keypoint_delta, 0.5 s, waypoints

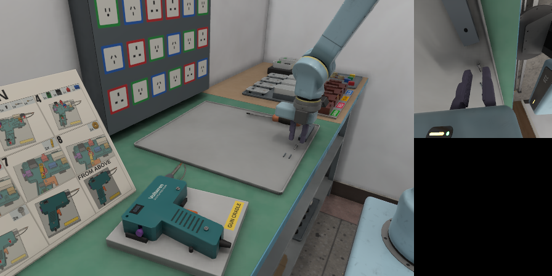R 267 378 732, 0 100 0, 83 0 -56, 20. Base. Camera 414, 1 46 89, 100 -1 0

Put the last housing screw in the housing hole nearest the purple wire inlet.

R499518505503500496498500504 B500500500
